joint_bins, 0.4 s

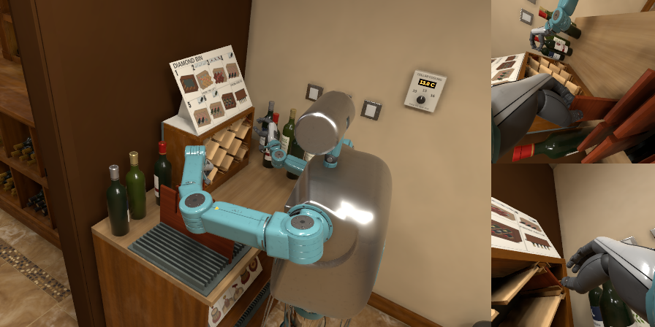R joints -7 39 15 100 105 47 -31, 466 -612 277, 90 -42 -10, -21 -63 75, 21, tips 15 28 124, 22 65 126, 4 64 125. L joints 84 0 -80 67 80 -53 -45, 534 -143 210, 40 -5 -91, 18 98 2, 4, tips 15 -36 124, 20 -55 125, 5 -55 125. Torso joints 358. Base. Camera -19 944 1053, 27 -81 -52, -92 -37 10

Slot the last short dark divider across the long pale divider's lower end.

139 124 103 103 53 161 148 73 128 128 128 128 128 128 128 128 128 136 127 134 129 131 119 131 0 128 128 128 128 128 128 128 128 128 128 128 128 128
